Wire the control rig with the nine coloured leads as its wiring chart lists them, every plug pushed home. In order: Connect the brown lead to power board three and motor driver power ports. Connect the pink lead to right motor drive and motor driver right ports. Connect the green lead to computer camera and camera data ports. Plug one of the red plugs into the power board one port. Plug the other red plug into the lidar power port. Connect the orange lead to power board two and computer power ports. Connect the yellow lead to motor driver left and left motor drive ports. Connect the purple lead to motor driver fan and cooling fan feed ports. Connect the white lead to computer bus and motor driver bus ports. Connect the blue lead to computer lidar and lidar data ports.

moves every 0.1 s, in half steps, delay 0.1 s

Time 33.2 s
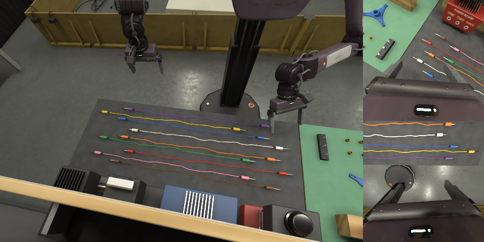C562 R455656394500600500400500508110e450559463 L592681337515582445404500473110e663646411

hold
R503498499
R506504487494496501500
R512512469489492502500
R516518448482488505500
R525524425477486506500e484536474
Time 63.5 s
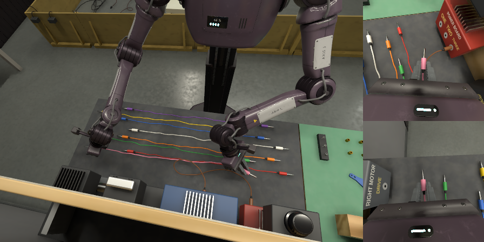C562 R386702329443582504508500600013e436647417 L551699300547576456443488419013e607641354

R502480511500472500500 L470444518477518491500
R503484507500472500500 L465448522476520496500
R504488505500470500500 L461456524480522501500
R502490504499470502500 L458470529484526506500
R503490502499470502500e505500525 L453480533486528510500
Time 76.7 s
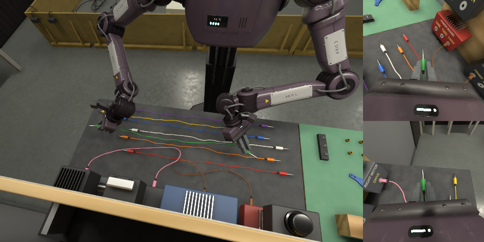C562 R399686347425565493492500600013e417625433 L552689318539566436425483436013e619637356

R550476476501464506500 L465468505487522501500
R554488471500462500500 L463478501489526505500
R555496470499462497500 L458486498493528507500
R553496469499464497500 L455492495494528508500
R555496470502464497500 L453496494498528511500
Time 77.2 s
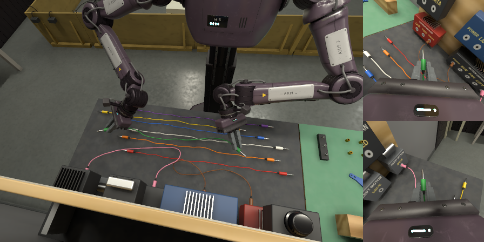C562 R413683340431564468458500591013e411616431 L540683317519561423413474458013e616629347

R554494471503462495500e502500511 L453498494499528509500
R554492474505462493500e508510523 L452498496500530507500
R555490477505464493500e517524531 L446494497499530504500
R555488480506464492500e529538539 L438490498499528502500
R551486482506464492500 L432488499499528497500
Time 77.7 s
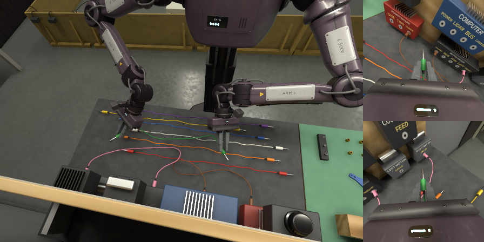C562 R427681332449570449429500571013e414619438 L525682315494560420406469484013e610621339

R549484482507466493500 L428484502498526492500
R550484484509466494500 L424480504495524489500
R550484484509464494500 L423480503493524485500
R550486484509464494500 L423478498491522484500
R551484482511464495500 L425478492491520482500
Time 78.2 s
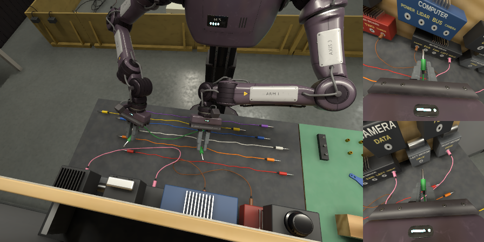C562 R440677327472577442410500543013e429636444 L504677315483558420402481507013e596622337

R552486478511466495500e561570443 L430482481491520482500
R543490462509468497500 L449490458493514483500
R533494442508472498500 L467496436496506485500
R514498430507482500500 L482500431497502491500
R498498428503494499500 L489500439497500493500e475476487
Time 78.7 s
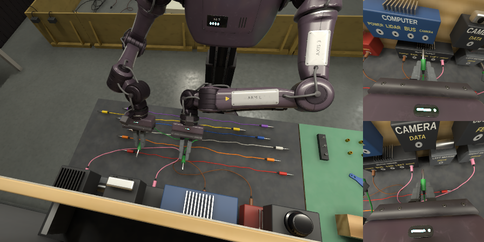C562 R450675314490582443402500518013e440649423 L491676302484556419402497518013e584621336

R491498443 L493496454
R493498461 L496496468499500497500
R496496478 L500498483
R500496490 L502496494
L504496498
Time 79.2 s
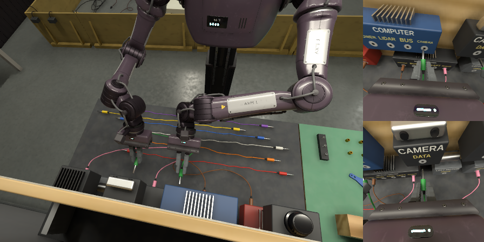C562 R448675304490582443402500517013e440648414 L489675293485556419402500518013e581618334

hold
R502498501
hold
hold
L502498501503502499500
R502498501 L502498501508502498500
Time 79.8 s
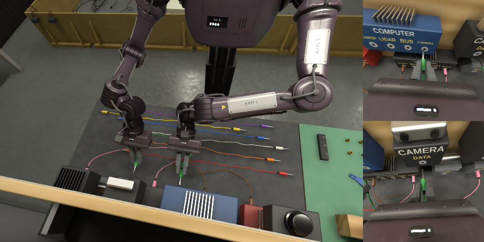C562 R448675303490582443402500518013e440648414 L489675293485556419402500518013e582618334

R501498498 L502498501514502497500
R501498496 L502496501518504498500
R501496496 L502494501522506496500
R501496496 L502494501525506495500
R499498494 L502494501525504495500
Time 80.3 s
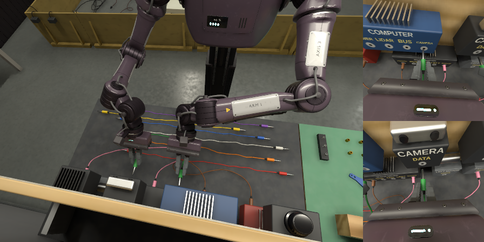C562 R447675302490582443402500518013e440648412 L489675292484570430402499522013e583625339

R499500494 L502494501522504496500
R499498497 L502496501518504495500
R501496498 L502496501515504496500e478500504
L503498502509502497500
R503498499 L502496501506500499500
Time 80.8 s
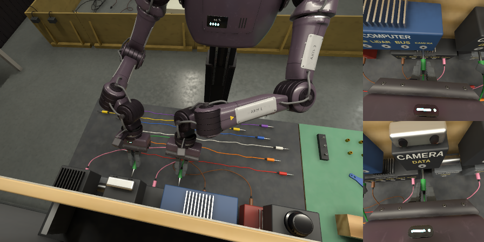C562 R447675301490582443402500518013e439648411 L489674292484582445403498526013e578629342

R502498494 L502498497
R499496487 L501496488
R500498483 L500496483500500500500
R499498480 L496498481
R498498479 L497498476
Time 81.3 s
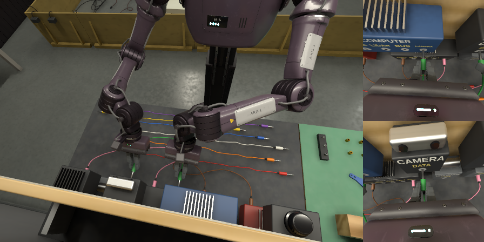C562 R446675297490582443402500518013e440647408 L488674289485583446403498525013e576627341

R497498476 L498496474
R497498473 L497496473
R497498473 L497498473
R497498473 L496498471
R497498473 L497498473
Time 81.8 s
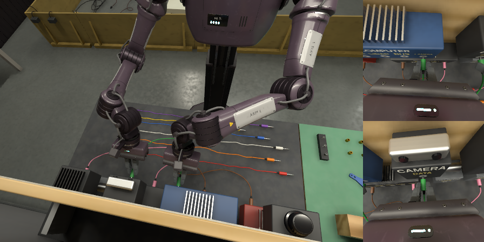C562 R445675292490582444402500517013e440646402 L487674284485584447403499526013e574624339

L498498479
L500498486
R500498493 L501498491
R503498499 L501498498
R502498504 L503498502
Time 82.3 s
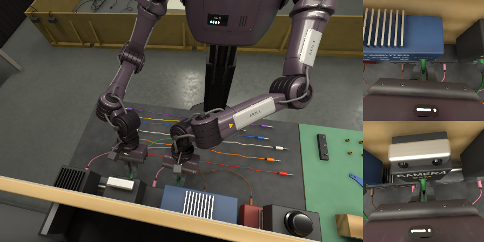C562 R445675291490582444402500518013e440646402 L487674283485584447403499526013e574624339

R504498505 L504498505
R504498505
hold
hold
hold
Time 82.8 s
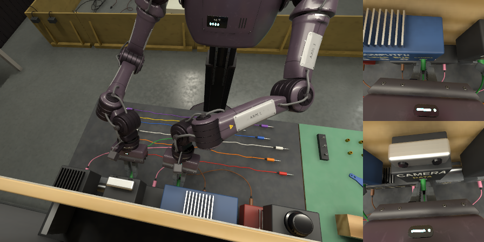C562 R445675291490582443402500518013e440646404 L487674283484583446403498525013e575625339

hold
L505498506
hold
L504498508
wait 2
R504498505500500500514 L504498508500502500514
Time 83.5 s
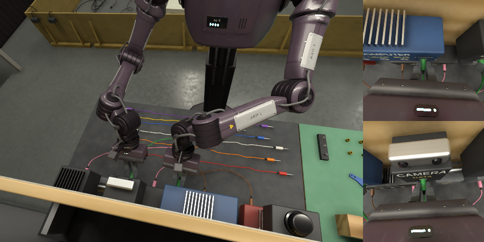C562 R445675291490582443402500518013e440646404 L487674283484583446403498525013e576625340

R504498505500500500511
L504496508503500499500
L504496508503500499500
hold
L503498502
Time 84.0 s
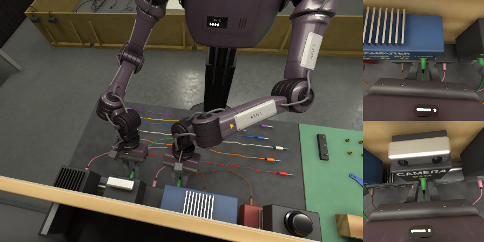C562 R445675292490582443402500518024e440646404 L487674284484583446403498526027e576625340

R504494505 L504494508
R505488513 L507480522
R506480526 L518470541497500501500e507516507
R508474537 L533468562493500503500e519532518
R511472547499502502500 L549470573488500504500e534562546
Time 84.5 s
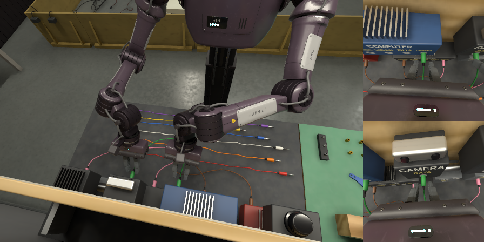C562 R446672297490582443402500518024e441648406 L491669292483581444403498526027e578630342

R517476553497504501500 L560476578485498504500e545580568
R517480556496504502500 L573486574482494505500e569564562
R516484555496506502500 L580494570478492504500
R516488555496506502500 L584506561476488503500
R517492556495506504500 L590518550475482505500
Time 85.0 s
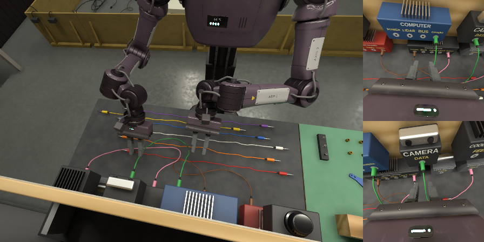C562 R450667312486579440402500522024e444651417 L510666312484569430402498521027e598642354

R516496555493508507500 L594526540475480505500
R517500556493510510500 L597532535473478503500e555452470
R519502554494512513500 L595534532472476502500e536462479
R521504546493510514500 L592534529473476501500e528462478
R521508536494508513500 L585530525478476500500e521466480
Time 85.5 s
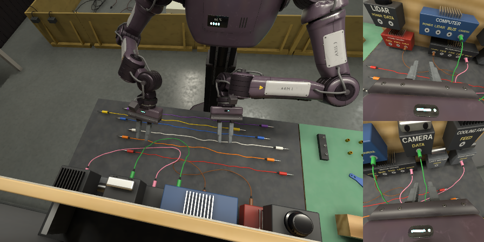C562 R455667326473573437405492531024e425635434 L534674322498548412400498501027e613630346

R512510525496506509500 L569524513486480500500e514478490
R510508517497504508500 L554520506491484499500e508488496
R513506516499504509500 L550520508492484497500e507492497
R508508520499506509500 L549518507494484498500e508496498
R508510523499506509500 L545516502497482501500e514498505
